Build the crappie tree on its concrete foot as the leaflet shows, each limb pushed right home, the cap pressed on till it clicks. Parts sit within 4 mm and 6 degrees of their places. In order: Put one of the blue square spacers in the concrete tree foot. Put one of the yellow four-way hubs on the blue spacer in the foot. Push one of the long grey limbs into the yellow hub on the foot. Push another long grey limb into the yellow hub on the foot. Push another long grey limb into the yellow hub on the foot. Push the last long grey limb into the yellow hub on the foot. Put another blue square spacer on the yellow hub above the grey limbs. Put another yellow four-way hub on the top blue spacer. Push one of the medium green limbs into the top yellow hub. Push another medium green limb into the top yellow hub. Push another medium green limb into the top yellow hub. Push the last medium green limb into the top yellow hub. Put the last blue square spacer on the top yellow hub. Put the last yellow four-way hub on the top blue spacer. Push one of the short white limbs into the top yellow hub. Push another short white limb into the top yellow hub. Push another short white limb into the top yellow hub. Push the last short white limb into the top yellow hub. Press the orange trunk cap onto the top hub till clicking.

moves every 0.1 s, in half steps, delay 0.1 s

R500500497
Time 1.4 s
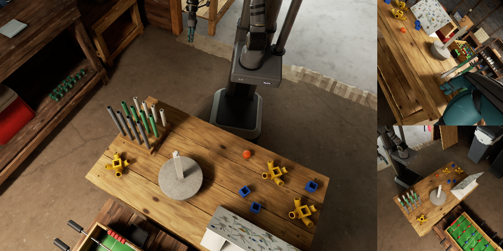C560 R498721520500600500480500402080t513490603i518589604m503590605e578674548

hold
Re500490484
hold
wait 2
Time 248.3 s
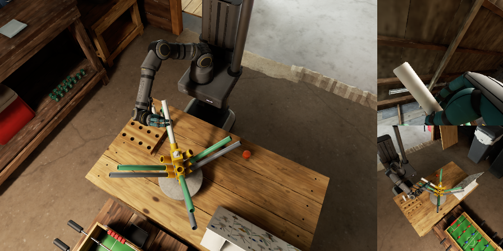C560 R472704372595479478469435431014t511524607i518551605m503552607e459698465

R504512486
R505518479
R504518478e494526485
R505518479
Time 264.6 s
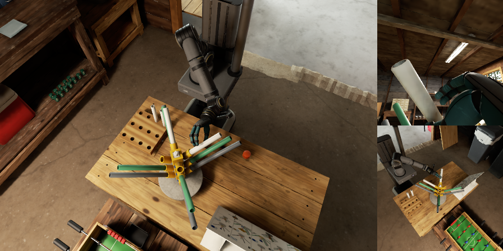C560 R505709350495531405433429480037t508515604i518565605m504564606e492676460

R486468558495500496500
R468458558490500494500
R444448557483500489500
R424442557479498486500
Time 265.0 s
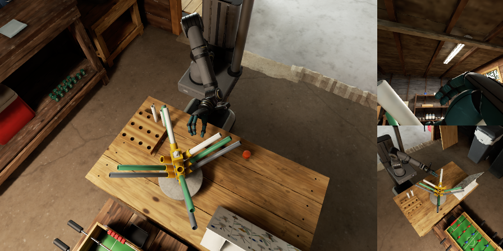C560 R502703359496527404431430483037t508515604i517565605m504564606e498670470

R412442561475496484500
R407446564475492484500
R404452567477490483500
R402460571478488485500
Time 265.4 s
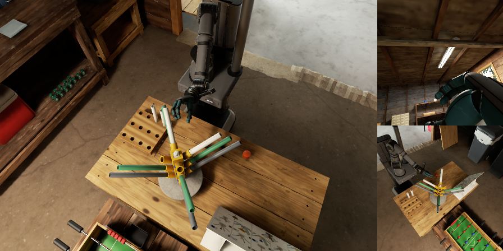C560 R489694369501514401426433490037t508515604i517565605m504564606e514666484

R400470576480486484500
R401482578481482485500
R400494581485480485500
R403508582488478486500
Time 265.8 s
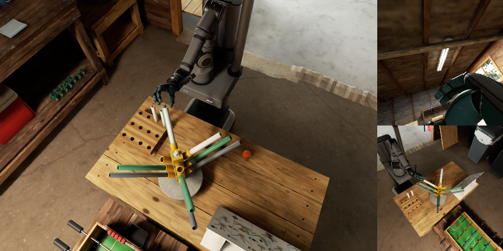C560 R470687384512500401421440490037t508515604i517565605m504564606e521667489

R408526581492476486500
R412542581495472487500
R418556580500472487500
R425568576504472486500
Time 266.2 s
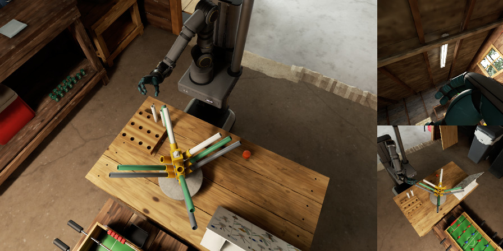C560 R454692400527494404418446481037t508515604i517565605m504564606e513666488

R434578572509472488500
R443588567512472489500
R450596563514474488500e397524507
R459602558518476488500e400530513
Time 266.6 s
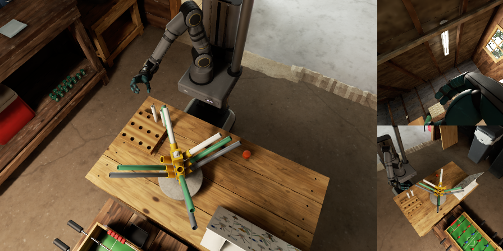C560 R443706413542496410419454464037t508515604i517565605m504564606e496667486

R465604553520478487500
R472608549523478488500
R476612545525480487500
R481616540527480488500
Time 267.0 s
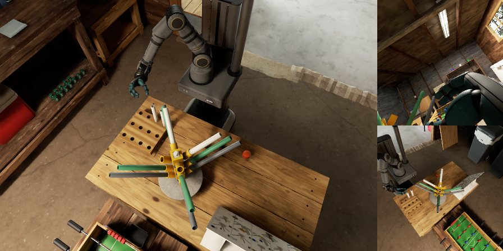C560 R438726423554502416422466448037t508515604i517565605m504564606e479673488

R486616537529482487500
R490618532529482487500
R494618531531484486500
R497616524531486486500
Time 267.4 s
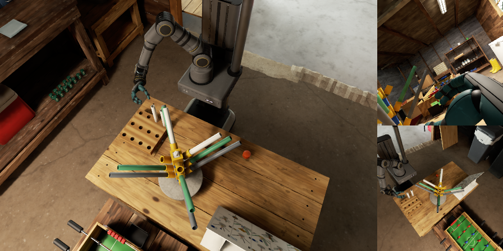C560 R436747430564511424426483435037t508515604i517565605m504564606e466682489

R504602516527488488500
R514582504522492490500
R525552487
R531528474506498499500
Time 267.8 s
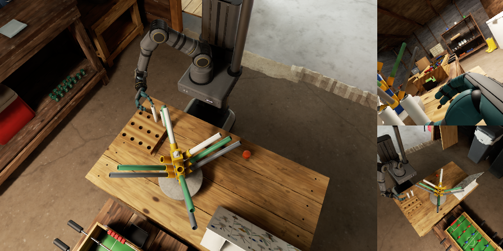C560 R437763433570516431430498429037t508515604i517565605m504564606e458690488

R537512467
R535508468
R522504477
R509502488
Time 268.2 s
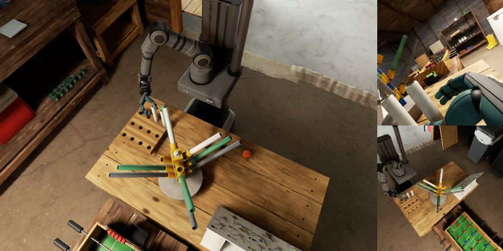C560 R443768427571517432431500428037t508515604i517565605m504564606e458691486

hold
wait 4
R502500499
hold
hold
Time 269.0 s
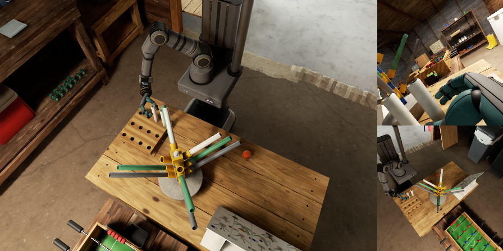C560 R444768426571517432431500428037t508515604i517565605m504564606e458691485

hold
R501502497
hold
hold
hold
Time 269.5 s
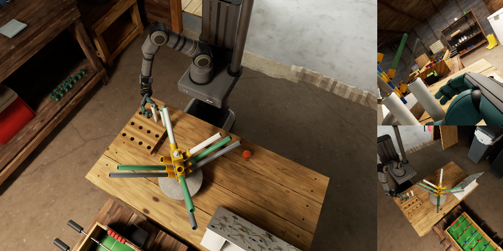C560 R444768426571517432431500428037t508515604i517565605m504564606e458691485

Rt501507500i500494500m500494500
Rt501515501i501493501m499492502
Ri501490500m499491501
Rt501513500i501489499m500489499
Rt501509499i500488498m501488497
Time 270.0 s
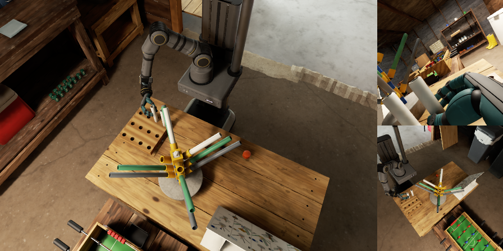C560 R444768426571517432431500428018t509526605i518557606m503557607e458691485

Rt503515497i499487497m501487496
Rt504519495i499486496m501486495
Rt504523494i499487495m500487494
Rt504525493
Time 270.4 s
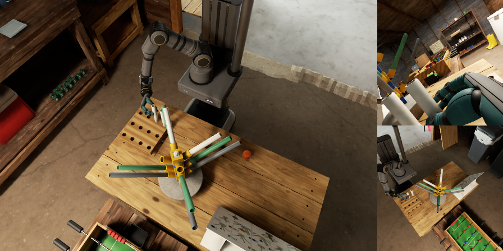C560 R444768426571517432431500428015t509523606i519551606m504552607e458691485

hold
hold
R500482500
R500464500
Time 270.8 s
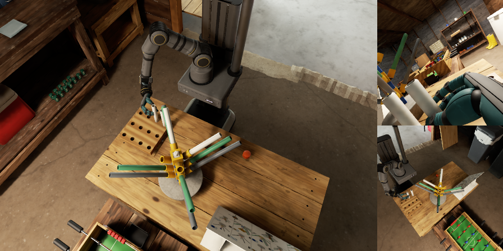C560 R444768426571517432431500428015t509523607i519550605m502551606e458691485

R500448500
R499442498
R499446498
R499454498
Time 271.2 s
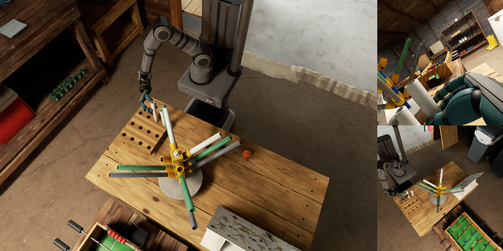C560 R444759426571518432430500428015t509523607i519550605m502551606e463685485

R500472500
hold
hold
hold
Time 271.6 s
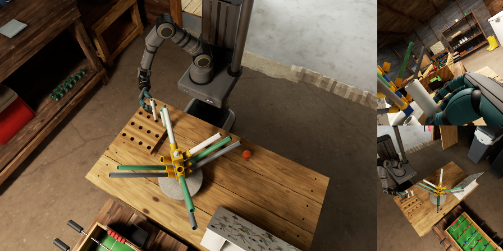C560 R444754426571517432431500428015t509523607i519550605m502551606e467681486

R489492474502504495500
R479484448502506487500
R468474419504510482500
R464466404503514480500
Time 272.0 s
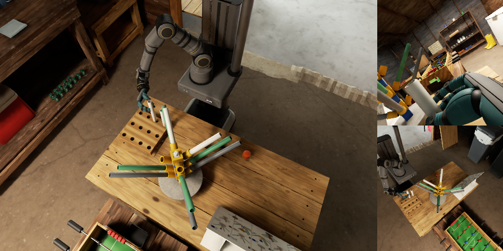C560 R442753421570515430429504430015t509523607i519550605m502551606e467681484

R464456395503520480500
R466448391503526480500
R469442392503530485500
R472436393503534489500
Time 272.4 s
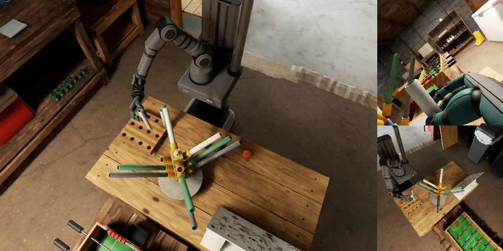C560 R436746404564509424424513437015t509523607i519550605m502551606e469680479

R477430394502538492500
R483424396503542494500
R491418398506544494500
R496414400507544496500
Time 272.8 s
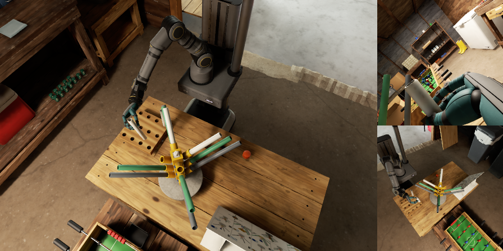C560 R430732383544507410411519458015t509523607i519550605m502551606e476676475

R503412403509542495500
R508412405511540494500
R515412406514536488500
R523414404515530481500
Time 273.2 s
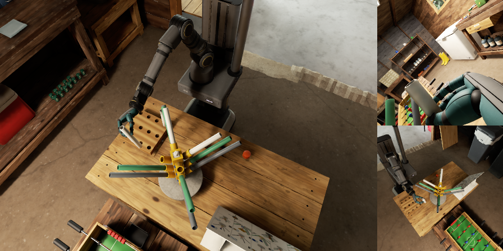C560 R429717365521511403404524482015t509523607i519550605m502551606e486673472

R530418404514518472500
R532426408515508465500
R526442418513500461500
R521456430511494458500
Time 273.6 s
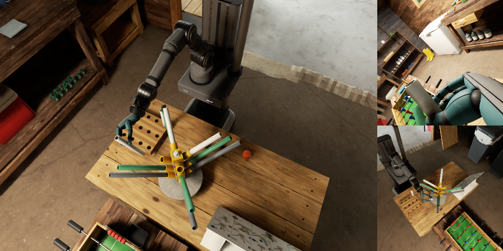C560 R434703348513517402409542495015t509523607i519550605m502551606e490674465

R518468440509490457500
R516476449507488458500
R513484457503486460500
R511488462502486462500
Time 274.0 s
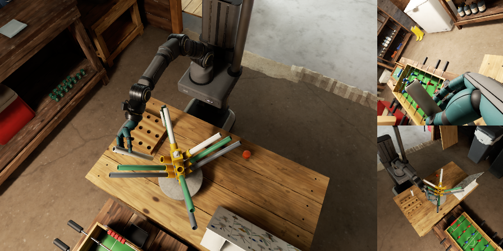C560 R438698337524518404424565493015t509523607i519550605m502551606e482682456

R509490470500488470500
R507494478500490479500
R502496490501494488500
hold
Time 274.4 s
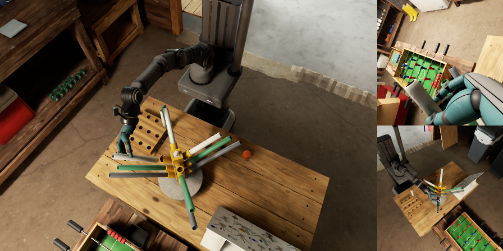C560 R440697332533514407437577489015t509523607i519550605m502551606e478694446

hold
hold
hold
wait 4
R507502505499500498500
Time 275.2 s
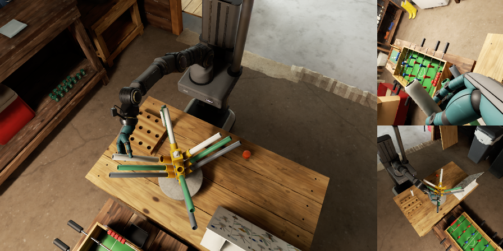C560 R440697331534513407438578489015t509523607i519550605m502551606e478697444

R515506508
R516506509
R514508509
R509508504
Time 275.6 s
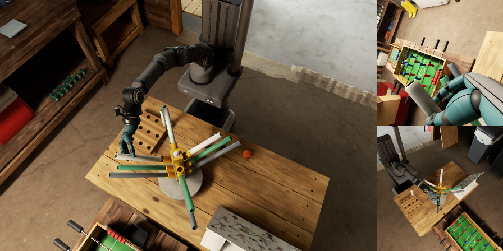C560 R442698332534513407439578488015t509523607i519550605m502551606e478692448

R507506505
R508506502
R509506504
hold
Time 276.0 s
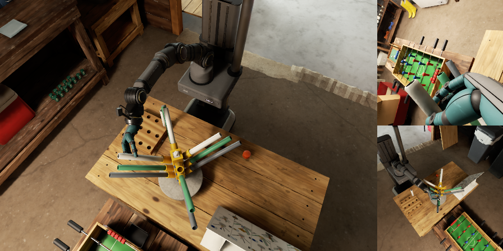C560 R444699333534513407439578488015t509523607i519550605m502551606e479689450

hold
hold
R498500501
hold
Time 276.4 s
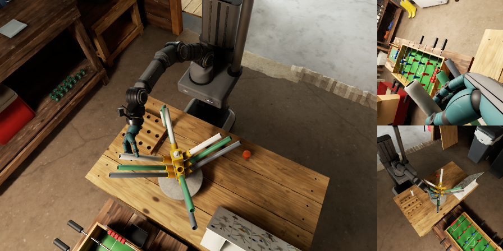C560 R444700333534513407439578488015t509523607i519550605m502551606e479688451

hold
hold
hold
R506506503
R514512504
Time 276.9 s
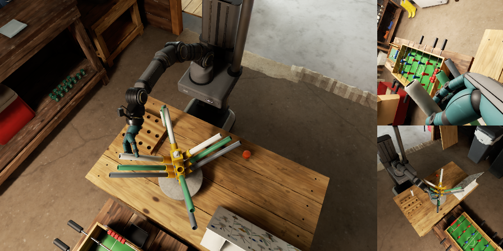C560 R444700333534513407439578488015t509523607i519550605m502551606e479688451

R521516505
R522518507
R520516507
R517514507
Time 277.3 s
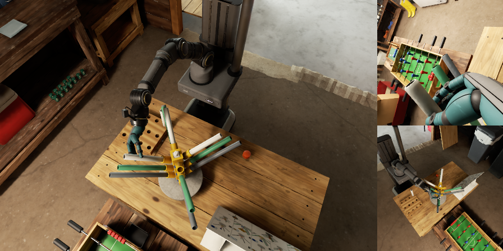C560 R448703334534513407439578488015t509523607i519550605m502551606e480686453

R514512504
R511510503
hold
hold
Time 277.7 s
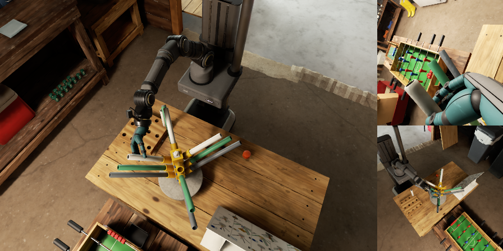C560 R450705335534513407438578488015t510523607i519550605m502551606e481683455

hold
Rt498494500i500504500m500504500
Rt498486498i500507499m500508499
Rt499487498i499508499
Rt499486498i499507499m500508499
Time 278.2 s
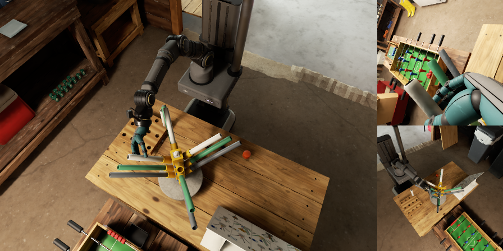C560 R451705335534513407439578488026t509516606i519555604m502555605e481683455

Rt498488498i501510500m499509500
Rt498493499i501507501m499506501
Rt499502500i500504501m500503501
Rt501508500m501501500
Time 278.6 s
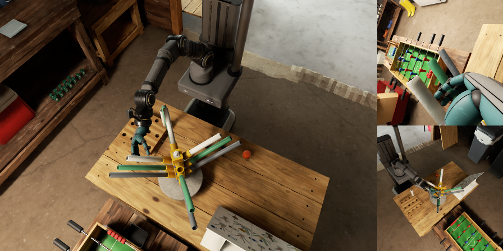C560 R451705335534513407439578488048t507503604i520565605m501564605e481683455

Rt501509500m502500500
Rt501507500i499500501
hold
Rt500503500
hold
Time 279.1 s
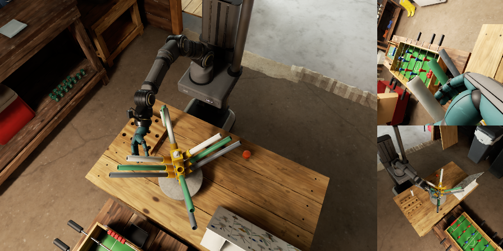C560 R451705335534513407439578488038t508514604i518565606m503564605e481683455

R497498504
R490496524
R481494549
R469498569500506504500
R458508582502512508500
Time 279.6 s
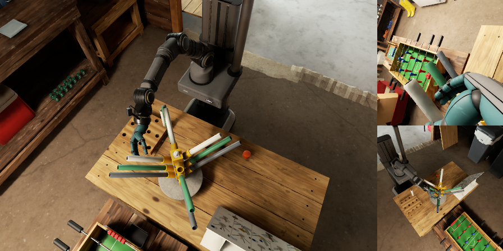C560 R449705338534513407439578488037t508515604i518565606m503564605e481681459

R447518592503520514500
R439524601502524517500
R434528606504526520500
R431530608504528520500
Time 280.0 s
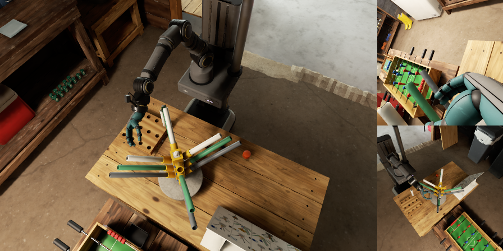C560 R442707352525515404433574494037t508515604i518565606m503564605e485674470

R431530608504528520500
R431528608504528520500
R433528608507528521500
R433528608507528521500
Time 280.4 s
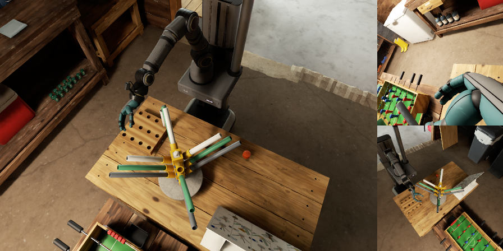C560 R428713374504519402424564510037t508515604i518565606m503564605e492669479

R433528608507526521500
R434528610507526521500
R434528610508526523500
R437526611508528523500
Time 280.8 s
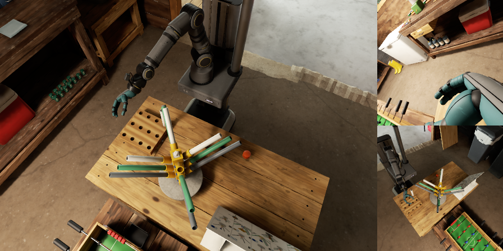C560 R416718393485523404419552525037t508515604i518565606m503564605e498667483

R437528611510528522500
R438528613510528522500
R438528613510528522500
R440526612509528520500
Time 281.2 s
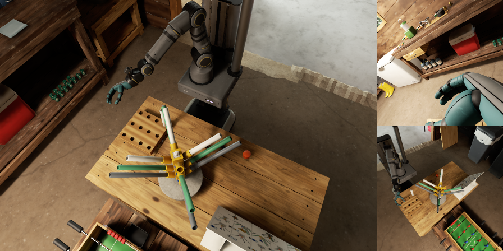C560 R405722411468524408418541539037t508515604i518565606m503564605e499666484

R442526613509530520500e484504495
R443526614509530520500
R447528612511530521500
R445526613511532521500
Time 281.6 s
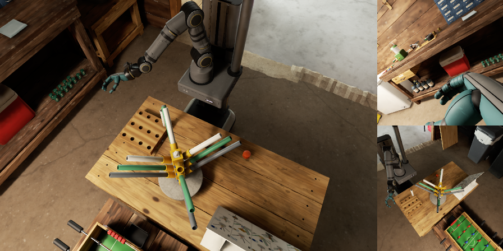C560 R393728434447523418422526558037t508515604i518565606m503564605e497667484

R448528614512532518500
R452526614512532518500
R456526612512534518500
R460524608509532518500
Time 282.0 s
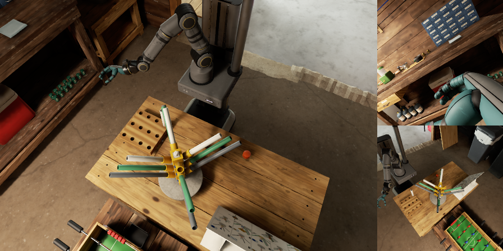C560 R384732456430521432433512573037t508515604i518565606m503564605e490669483

R469520589508528514500
R477516571506522511500
R486508542506514506500
hold
